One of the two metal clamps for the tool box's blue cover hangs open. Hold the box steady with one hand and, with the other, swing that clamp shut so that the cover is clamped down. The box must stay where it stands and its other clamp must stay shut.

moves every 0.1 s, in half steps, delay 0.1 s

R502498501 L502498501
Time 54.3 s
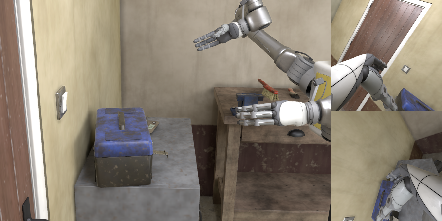C518 R542557654421524444456540580103t509490633i525612635m507613635r489613631e598552742 L564589525424529559565520574103t509510633i525388635m506387635r489387631e682620468

Lt501495501i500497499m500499500
Lt504473505i501484493m500490499r500496499
Lt511435500i503468481m499475495r498487496
Lt517407480i503464474m499462487r495468484
Lt517414466i503474478m498460478r494468482
Li501488488m499478485r494472479
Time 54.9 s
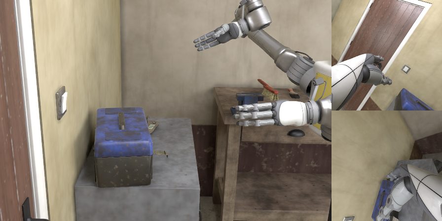C518 R542557654421524444456540580103t509490633i525612635m507613635r489613631e598552742 L564589525424529559565520574048t527410616i528350611m505343619r483354615e682620468

Li501495494m499489490r497490492
Lt502492492
Lt500499497i502506505m500528517r501513510
Lt499506499i503515512m500590516r504566521
Lt498513500i502525517m501615473r507606489
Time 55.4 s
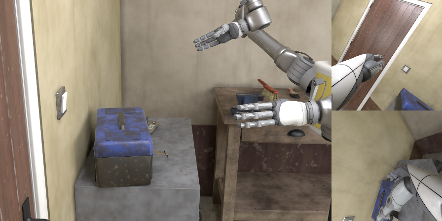C518 R542557654421524444456540580103t509490633i525612635m507613635r489613631e598552742 L564589525424529559565520574002t530400602i530363622m504399636r484388630e682620468

Lt497517501i502519512m501584440r507594445
Lt498512500i501511505m501531442r504547438
Lt499504498i501504501r501508464
Lt500502500i500500499
Lt500501500i500499499m500501496r500499494
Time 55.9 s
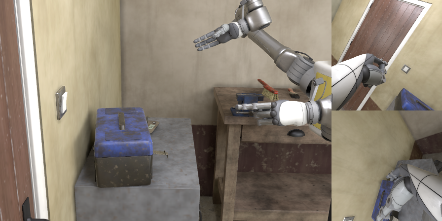C518 R542557654421524444456540580103t509490633i525612635m507613635r489613631e598552742 L564589525424529559565520574000t527414602i531383633m506456573r489461568e682620468

R499504498502498501500 L501502504498500501500t500500498m500500497r500499496
R494510493505494505500 L498508509496500501500t500500499
R486520487513490509500 L492518517492502502500i500497498
R478528481518486512500 L488528524488502501500
R472536474523482515500 L484536533484502502500
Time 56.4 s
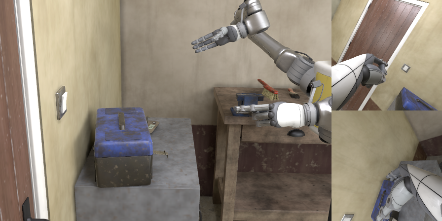C518 R538562650424525440447529580103t509490633i525612635m507613635r489613631e596553742 L562594529424532557565526572000t527415602i530385634m505456571r489460564e679624469

R469540471526480518500 L481544538480502503500
R469544471526478518500 L481550543478504504500
R469544471526478518500 L479552545478504502500e462536521
R469544471526478518500 L480552547478504502500e462534521
R469542469526478518500 L477552546478504502500e463536523
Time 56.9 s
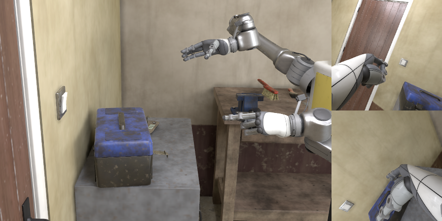C518 R529574642432529433430501571103t509490633i525612635m507613635r489613631e593558741 L556608540425541552566540563000t527415602i530386634m505456571r489460564e669634474

R469544469528478517500 L477554546478504504500e464540527
R469542469528478519500 L478554548478504504500
R469542469526478520500 L479554545478504502500
R469542469526478518500 L479552545476504503500
R469544469526478518500 L479554545476504503500
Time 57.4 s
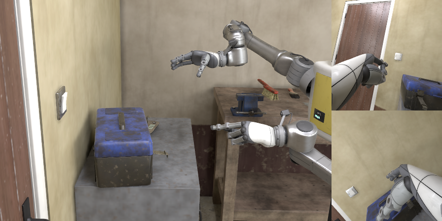C518 R521585634440535428420475555103t509490633i525612635m507613635r489613631e588563739 L550621551425548546566553552000t527415602i530386634m505456571r489460564e661644481

R469544469526478518500 L477554546478504504500e471528529
R469542469528478517500 L477554546478504504500
R469542469528478517500 L479554545478504502500
R471540471524480518500e473556493 L483548542480504501500
R476534473521482515500e474592503 L485542535482504503500
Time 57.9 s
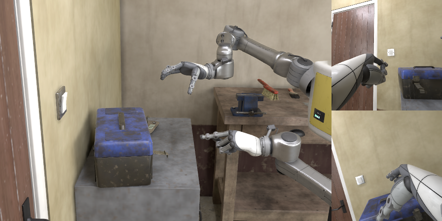C518 R513597625448544426417452530103t509490633i525612635m507613635r489613631e582570737 L544636562425555537566564538000t527415602i530386634m505456571r489460564e653652489

R478532479518484514500e476612504 L484538533484502502500
R477532477521484515500e479608500 L483542536482502503500
R472538474523482516500e478594489 L480548541480504503500
R469544471524480518500e484574486 L479554543478504502500
R471544469524478518500e483554482 L479554545478504502500
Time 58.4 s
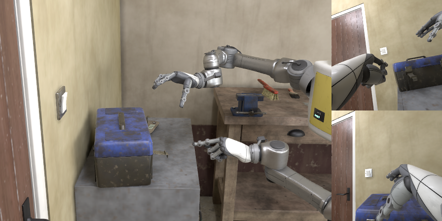C518 R505609618454553429423436502103t509490633i525612635m507613635r489613631e577594736 L538650573425560528565572523000t527415602i530386634m505456571r489460564e647656497

R473546468526478518500e480538474 L479554545478504502500
R471544469526478518500e479526475 L479552545478504504500
R471544469526478518500e478524473 L479554545478504504500
R473546468526478518500e477520469 L479556545478504502500
R476546471526478518500e476506467 L479550543478504502500
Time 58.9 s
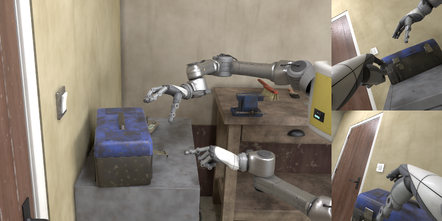C518 R497622610459563434436428471103t509490633i525612635m507613635r489613631e572601730 L531665585424562518564577505000t527415602i530386634m505456571r489460564e640661507

R476548471528478517500e473494464 L482550540478502502500
R480546472526480518500 L485544535482502503500
R483542478523482516500 L487536528486502502500
R491534484518484512500 L491526521488502501500
R496524493512490507500 L495516514492502500500
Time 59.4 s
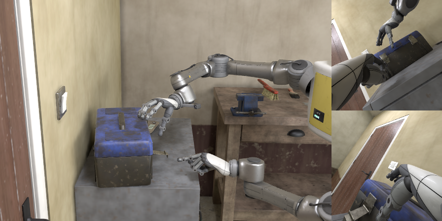C518 R492633605460570440452429449103t509490633i525612635m507613635r489613631e566597722 L527675592423563510563578494000t527415602i530386634m505456571r489460564e635664515

R501514498507494504500 L498506509496502501500
L501502504
hold
hold
hold
hold
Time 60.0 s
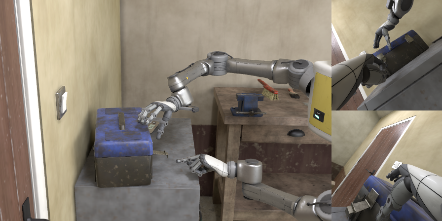C518 R492635605461571441455430445103t509490633i525612635m507613635r489613631e566595721 L527676593423563510562578492000t527415602i530386634m505456571r489460564e635664517

hold
R506496498 L503496497
L505494496
R504496499
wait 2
R499506498 L496498499e490492501
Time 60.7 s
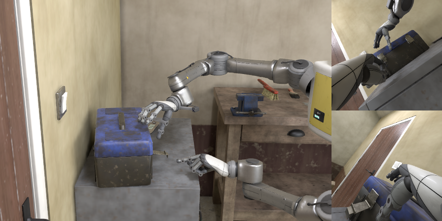C518 R492635605461571441455430445103t509490633i525612635m507613635r489613631e566595721 L527676593423563510562578492000t527415602i530386634m505456571r489460564e635664516

R498516499 L489498499
R494524500 L481500499
R494528500 L477502498
R496528499 L472500495
R499524498 L470496496
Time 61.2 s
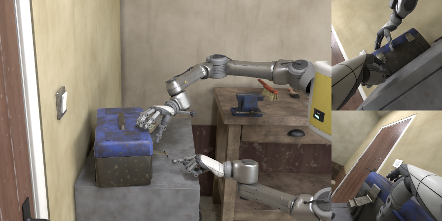C518 R490642605461571441455430445103t509490633i525612635m507613635r489613631e565600719 L520676593423563510562578492000t527415602i530386634m505456571r489460564e632662518

R502522499 L472492495
R502522499 L474488495
R501524498m500497501 L480480495e480482501
R501524498i500496502m500494502 L486470495e480478495
R501526498i500494502m500492502r500496501 L493458498e481478493
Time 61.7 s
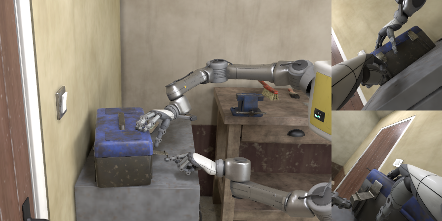C518 R490644606459569440456428447103t509490633i525617633m507619634r489617630e566605720 L515672592423563510562578492000t527415602i530386634m505456571r489460564e627659519

R501526496i500493503m500490502 L495454497i501496497e485480492
Ri499491503m499489502r500493502 L493454498i501495497e483478492
Ri499490504m499487503r500492502 L491456496i501496498
Ri499488504m499486503 L487458497
Ri499487504m499484503r500491503 L481462497
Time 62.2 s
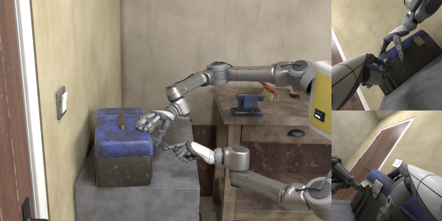C518 R490644605458568439457427447103t509490633i525617633m506619634r489617630e566608720 L512660592423563510562578492000t527415602i531386634m505456571r489460564e623653517

Ri500487504m500484503r500491503 L476468496
Ri500487504m500483503r500490503 L476476494
Ri500487504m500483503 L480486495
R504528499m499483503r500491502 L482492497i500495497e488486503
R508528498i499487504m499483503r500491502 L482498497
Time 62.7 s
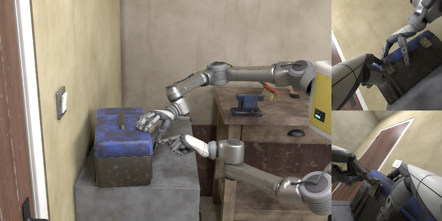C518 R490644605458567439457426448103t509490633i525615634m506616635r489615631e566608720 L507655591423563510562578492000t527415602i530386634m505456571r489460564e619649518

R510528499i499486504m499482502 L482500495i501495497
R512528499m500481502r500490502 L485498498
R513528501i500485504m501480502r501490502e498498492 L484498496i501495497
R513528501i501484504m501479502 L485500498i500494496
R508528500507500494500r502489502 L485502498i500492495
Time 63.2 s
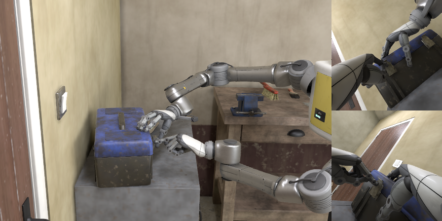C518 R492643605458568440456427448103t509490633i524615634m505616635r488614631e567609720 L505654591422561510561579491000t527415602i531389635m505456571r489460564e618649519

Ri501483504m502478502 L484504496t500500499
Rm502477502 Li499493495
Ri502483505 Li499488494
Ri502482505m502476502r501489502
R506526500m502475501 L493504496i498486495
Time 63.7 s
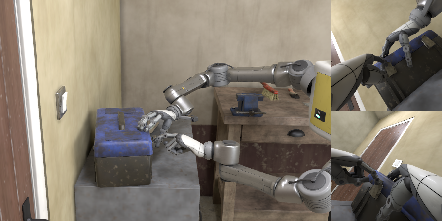C518 R492643606458568440456427448103t509490633i525614634m506616635r489614631e567609720 L504655591421561511560579491000t527415601i532387630m505456571r489460564e618649519

R501516496 L499504498i498484495
R494502493i501482505m501475501 L510504499i498488497
R489488491 L521502500i498485495
R489476491i500488502m500482500r500496501 L533500499i498495499
R499462498i499494501m499488500r499503500 L543498497i499499500e515502479
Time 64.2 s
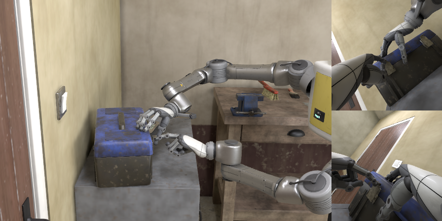C518 R489639604459570441455428446090t509490633i526598638m508596636r490604633e565602718 L509656591423563510562578492000t527415601i529373626m505456571r489460564e620650518

R515446510i498501500m499496500r499508499 L550496493i501505503e520502474
R534432524i499510498m499510500r499508498 L559492490i502505503e525506470
R542430532i499513497m499517500r500506498 L568490490i502506503e531508469
R543440534i500510497m499517499r500503499 L565492488i501504502e529506471
R539452529i500508498 L553492490
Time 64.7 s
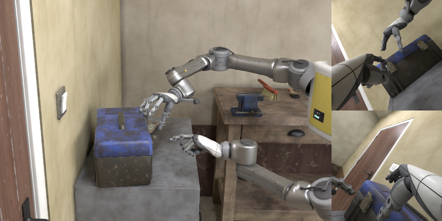C518 R496624611460571442455429446102t509490633i525608636m506608636r489613631e570588726 L522654589423563510562578492000t527415601i531380630m505456571r489460564e627651510

R531468521 L539494489
R522482513 L527494493
R514492506m500501500
L506498498
hold
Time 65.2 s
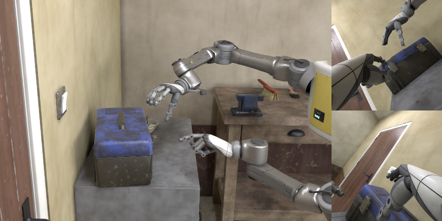C518 R500620614460571442455430446103t509490633i525612635m506613635r489614631e573583730 L528653588423563510562578492000t527415601i531381631m505456571r489460564e630652507

hold
hold
hold
hold
hold
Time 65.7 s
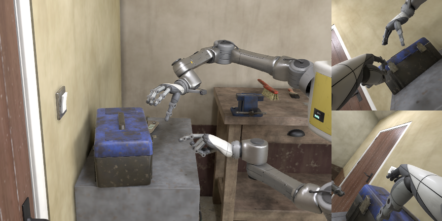C518 R500620614460571442455430445103t509490633i525612635m506613635r489614631e573583730 L528653588423563510562578492000t527415601i531381631m505456571r489460564e630652507

hold
hold
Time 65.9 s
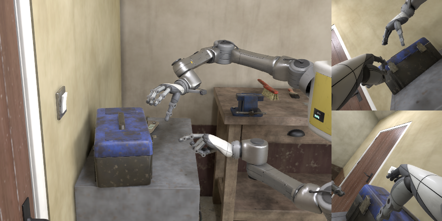C518 R500620614460571442455430445103t509490633i525612635m506613635r489614631e573583730 L528653588423563510562578492000t527415601i531381631m505456571r489460564e630652507

hold
hold
hold
hold
hold
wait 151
done
